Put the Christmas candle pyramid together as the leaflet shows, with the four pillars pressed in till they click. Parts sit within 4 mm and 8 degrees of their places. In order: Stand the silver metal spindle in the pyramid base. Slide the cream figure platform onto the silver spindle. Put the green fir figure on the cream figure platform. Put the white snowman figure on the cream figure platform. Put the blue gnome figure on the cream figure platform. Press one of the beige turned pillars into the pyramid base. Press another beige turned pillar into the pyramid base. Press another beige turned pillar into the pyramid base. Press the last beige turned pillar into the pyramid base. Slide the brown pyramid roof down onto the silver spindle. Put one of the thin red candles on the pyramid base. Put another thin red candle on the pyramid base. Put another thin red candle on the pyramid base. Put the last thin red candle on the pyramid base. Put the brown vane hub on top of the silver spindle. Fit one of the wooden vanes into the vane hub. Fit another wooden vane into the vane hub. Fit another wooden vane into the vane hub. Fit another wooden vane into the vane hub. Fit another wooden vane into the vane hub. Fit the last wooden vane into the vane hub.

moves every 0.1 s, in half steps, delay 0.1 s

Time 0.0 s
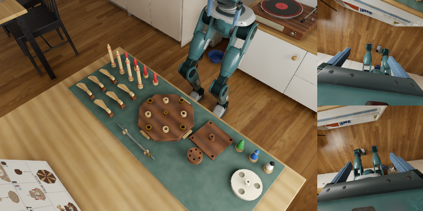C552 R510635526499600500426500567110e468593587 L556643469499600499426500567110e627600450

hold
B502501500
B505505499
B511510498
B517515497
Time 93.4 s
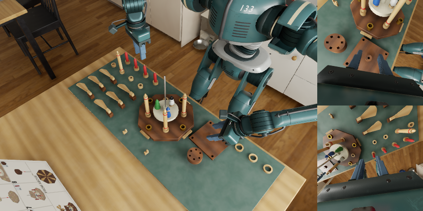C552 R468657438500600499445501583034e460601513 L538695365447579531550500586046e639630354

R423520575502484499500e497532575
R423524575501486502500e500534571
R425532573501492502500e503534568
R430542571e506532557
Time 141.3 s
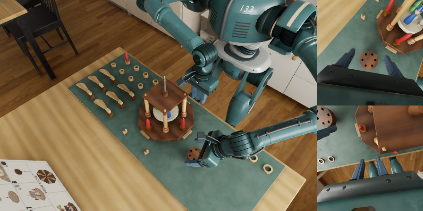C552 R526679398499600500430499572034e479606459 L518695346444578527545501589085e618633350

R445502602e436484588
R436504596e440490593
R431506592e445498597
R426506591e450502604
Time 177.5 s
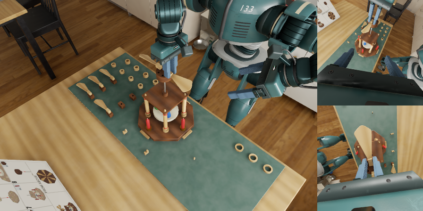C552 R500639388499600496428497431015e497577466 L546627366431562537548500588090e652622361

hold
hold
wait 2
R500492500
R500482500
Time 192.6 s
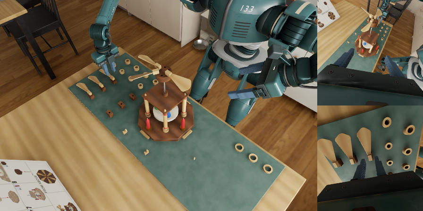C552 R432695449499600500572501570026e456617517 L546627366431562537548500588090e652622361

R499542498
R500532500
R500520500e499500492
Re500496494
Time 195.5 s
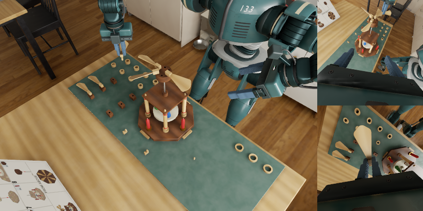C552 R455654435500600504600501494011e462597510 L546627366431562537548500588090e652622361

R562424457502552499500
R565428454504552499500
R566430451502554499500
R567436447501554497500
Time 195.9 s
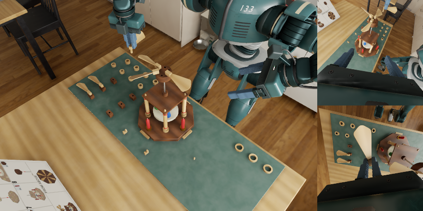C552 R468638426501600505590501457011e469586500 L546627366431562537548500588090e652622361

R568442444501552497500
R571450441503552497500
R574458436501554497500
R576474429501554497500e556476434
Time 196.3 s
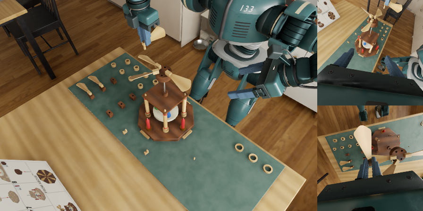C552 R484626412505600505564501423011e480578485 L546627366431562537548500588090e652622361

R573490426501552497500
R564512431502548499500
R554530439499544498500
R535532457499534498500
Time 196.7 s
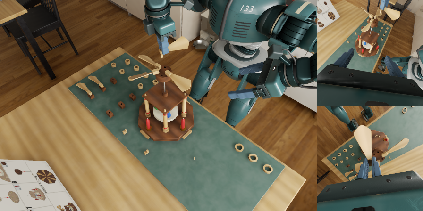C552 R498627398507600503534501406011e490577472 L546627366431562537548500588090e652621361

R519526475499522498500
R507514489500510500500
hold
R500500500
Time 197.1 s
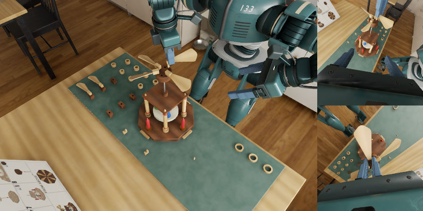C552 R501631395508600502524500403011e491578469 L546627366431562537548500588090e652621361

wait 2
R500502500497500499500
R500506500495498497500
R500510500493498498500
R500512500
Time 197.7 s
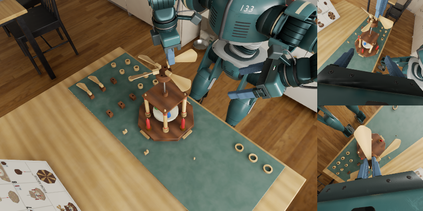C552 R501631395509600501524499403011e491578470 L546627366431562537548500588090e652622361

R502510499
R500508500
R500508500
R501506502
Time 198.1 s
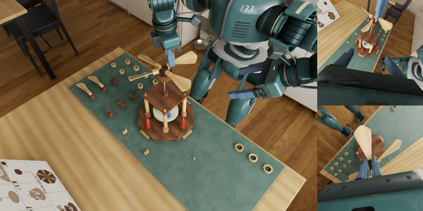C552 R501634395509600499525497403011e489578471 L546627366431562537548500588090e652622361

R501506502
R500506500
R500508500
R502510499501500502500
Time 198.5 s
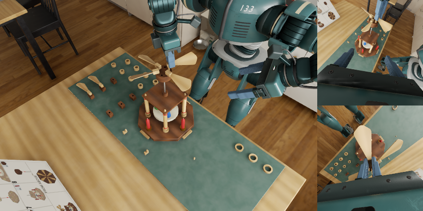C552 R501635395509600499525497403011e489578471 L546627366431562537548500588090e652622361

R503510501499500503500
R503510501497500505500
R503510501497500505500
R504510501497502505500
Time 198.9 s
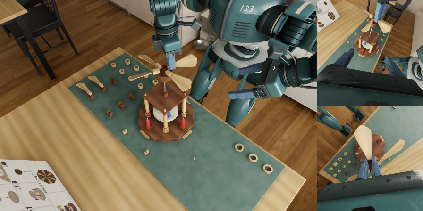C552 R501637395507600498525496403011e489578471 L546627366431562537548500588090e652622361

R504510501498502507500
R503508501497500505500
hold
hold
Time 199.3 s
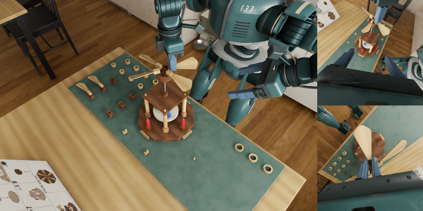C552 R502639395503600496525496403011e490577472 L546627366431562537548500588090e652621361

hold
R500500500500500500510
R500500500500500500504
hold
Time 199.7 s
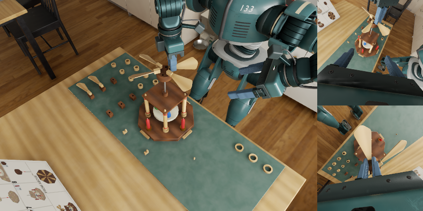C552 R502639395503600496525496403017e490577472 L546627366431562537548500588090e652621361

hold
hold
hold
R500492500
R500482500
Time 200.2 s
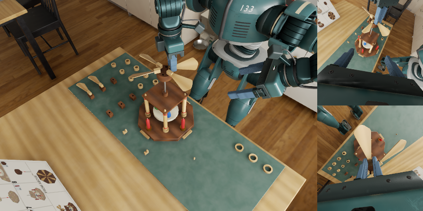C552 R502639395503600496525496403015e490577472 L546627366431562537548500588090e652622361

R502466499
R500456500500498500500
R485458499501490502500
R466470498501480502500
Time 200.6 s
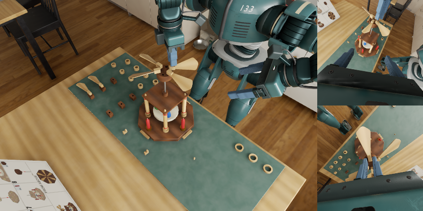C552 R501631395503600496527496404015e491575472 L546627366431562537548500588090e652621361

R437484501500466500500
R412494507500454500500
R400512515501448502500e461528510
R400530524501446502511e459530515
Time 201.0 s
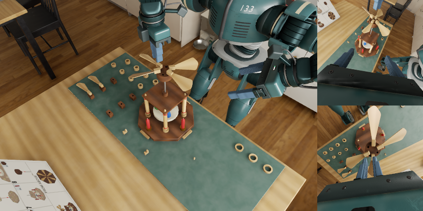C552 R485629396503600498554496416015e485580473 L546627366431562537548500588090e652621361

R407544530501444502500
R410556535501444502500
R418562539499446503500
R421566542499446503500
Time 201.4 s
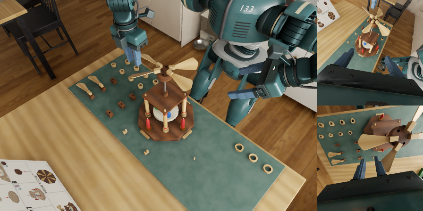C552 R468638402503600500580498440026e478586477 L546627366431562537548500588090e652622361

R426568543499444503500
R429570542501444502500
R432574543501444502500
R434574544499446503500e471534534
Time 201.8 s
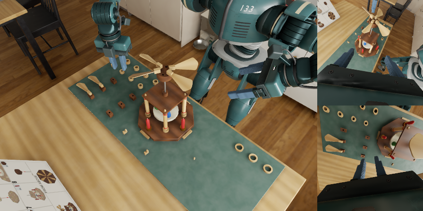C552 R451655413502600501598499481026e466597486 L546627366431562537548500588090e652622361

R437574546499446503500
R438576547499446503500
R439576547498446501500
R440576549498446501500
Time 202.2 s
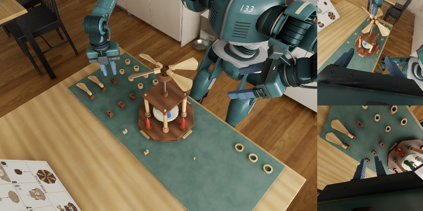C552 R438671422500600501598499520026e461605493 L546627366431562537548500588090e652622361

R440578549499446503500
R442576548501446502500
R446570547501448502500
R451562543499454503500
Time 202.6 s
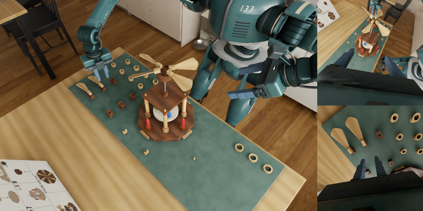C552 R426686433500600501583500556026e457615499 L546627366431562537548500588090e652622361

R462548533498466501500
R475530521498478501500
R489514510500488500500
hold
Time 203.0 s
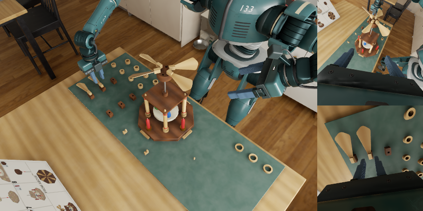C552 R420694438499600500571500570026e456619502 L546627366431562537548500588090e652622361

hold
hold
R499512498
R499524498500502500500
R500536500
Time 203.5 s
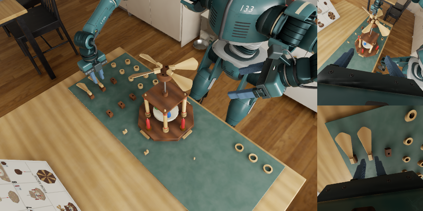C552 R420694438499600501571500570026e456620501 L546627366431562537548500588090e652622361

R498538501
R498530501
R500516500
hold
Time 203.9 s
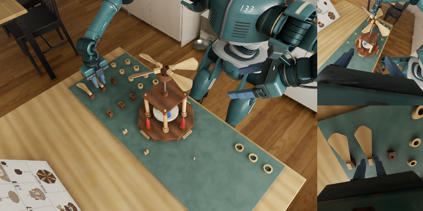C552 R420702438499600501572500570026e456623500 L546627366431562537548500588090e652622361

hold
R500502500
R500502500500500500474
R500500500
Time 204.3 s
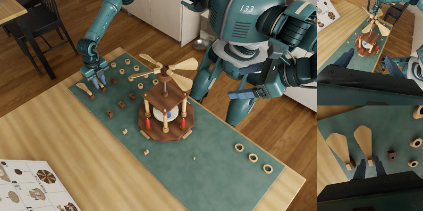C552 R421702438499600501572500570024e456624500 L546627366431562537548500588090e652622361

hold
hold
hold
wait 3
R497490499
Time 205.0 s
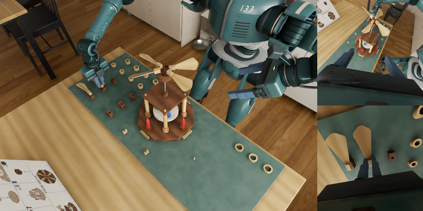C552 R421702438500600501572500570011e456624500 L546627366431562537548500588090e652622361

R499478498e503480501
R499460498e502474506
R501448497499500503500e501472510
R510440491499498503500
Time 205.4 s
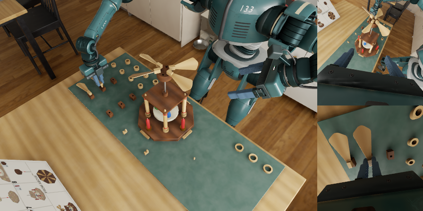C552 R421697438500600501572500570011e456619501 L546627366431562537548500588090e652621361

R524440484500494500500
R539430473500482500500
R548422466502468499500
R552418460502456499500
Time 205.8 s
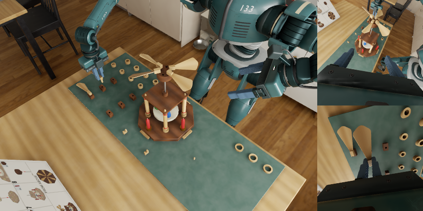C552 R425685434498600500568501574011e457614501 L546627366431562537548500588090e652622361

R557420456502446499500
R557424456500442500500
R557422456500440500500e518460471
R561424455500440500500
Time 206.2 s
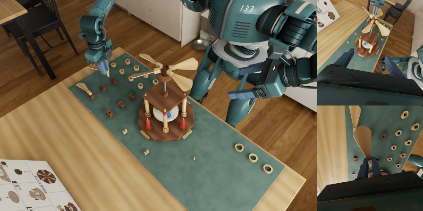C552 R436668425498600501537500593011e459607497 L546627366431562537548500588090e652621361

R562426453500440500500
R562428453500442500500
R561428453500442500500
R564432450500440500500
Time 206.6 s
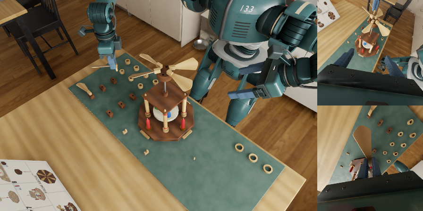C552 R451651415498600500489500599011e465599488 L546627366431562537548500588090e652622361

R566434449500440500500
R569438448501440502500
R571440448501442502500
R573444445500442500500
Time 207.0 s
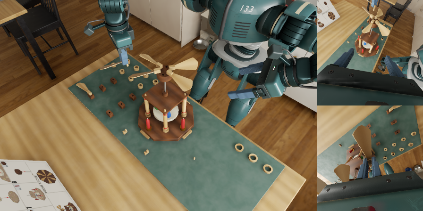C552 R463639405497600500453499588011e470595480 L546627366431562537548500588090e652622361

R575450444500442500500
R579462445500440500500e553482443
R582474448498442501500
R574494457498450501500
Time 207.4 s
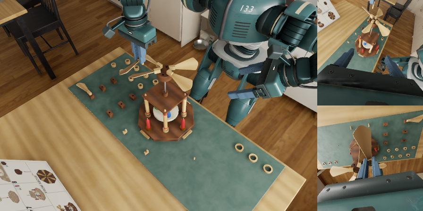C552 R479628394497600500421498561011e480591468 L546627366431562537548500588090e652622361

R565514468498456501500
R543524484500468500500
R525524494500478500500
R510516499
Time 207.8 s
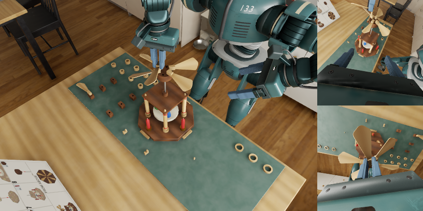C552 R493630387497600498405498531011e485592461 L546627366431562537548500588090e652621361

hold
hold
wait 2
R500502500501500502500
R502506499504500507500
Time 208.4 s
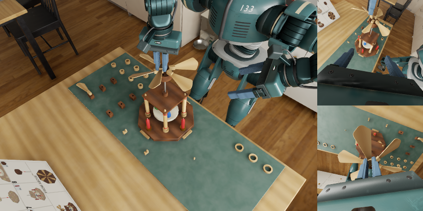C552 R493632387497600498404498529011e485593461 L546627366431562537548500588090e652621361

R504508501506500511500
R504510499505500509500
R500510500
R500510500
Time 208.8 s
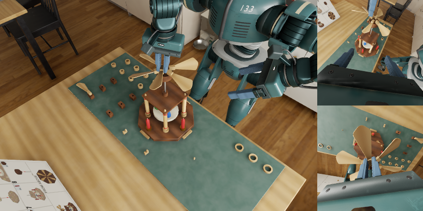C552 R494633387491600501405491529011e487592459 L546627366431562537548500588090e652621361

R498506501
R500506500
R500506500
R500506500
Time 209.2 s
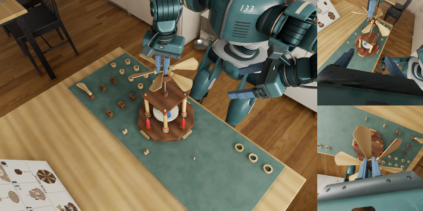C552 R494635387492600501405492529011e486593460 L546627366431562537548500588090e652621361

R500506500
R500508500
R499510498
R499512498
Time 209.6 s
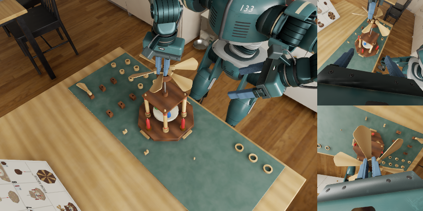C552 R494636387492600501405492529011e486594460 L546627366431562537548500588090e652621361

R499512498
R497512499500502500500
R498510501
R500498500500500500500
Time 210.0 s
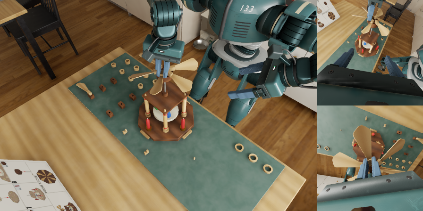C552 R494638386492600501405492529011e485594460 L546627366431562537548500588090e652621361

R500496500
hold
hold
R500500500
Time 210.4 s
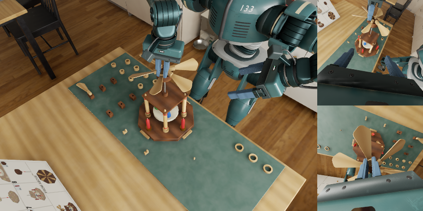C552 R494638386492600501405492529011e485594460 L546627366431562537548500588090e652621361

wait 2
R500502500
R500506500
R500506500
R498506501
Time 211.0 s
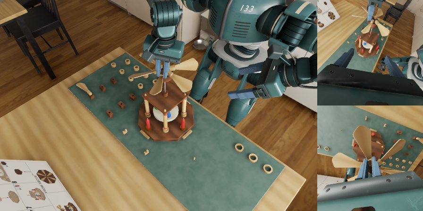C552 R494639386492600501405492529011e485595460 L546627366431562537548500588090e652621361

hold
hold
hold
R500500500500500500510
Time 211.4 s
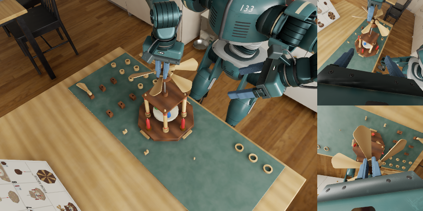C552 R494639387492600501405492529011e485595460 L546627366431562537548500588090e652621361

R500500500500500500504
hold
hold
hold
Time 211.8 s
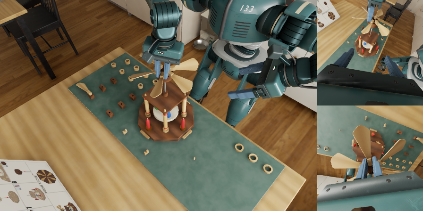C552 R494639387492600501405492529015e485595460 L546627366431562537548500588090e652621361

hold
R500490500
R502480499
R502466499
R501458502500502500500
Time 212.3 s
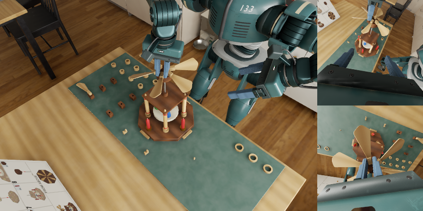C552 R494637387492600501405492529015e485594460 L546627366431562537548500588090e652621361

R487458506500510500500
R469466514500522500500
R442486527499536498500
R420504538499546498500
